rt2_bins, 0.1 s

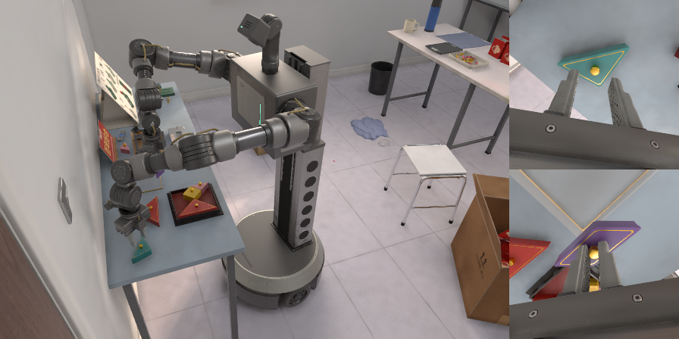R 488 -151 126, 0 0 -100, -65 -76 0, 12. L 669 172 79, 0 0 -100, -89 -46 0, 37. Base. Camera 742 1127 1096, -38 -68 -63, -87 49 0

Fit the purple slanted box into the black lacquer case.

0 127 147 128 128 128 128 254 128 128 128 128 128 128 169 128 128 128
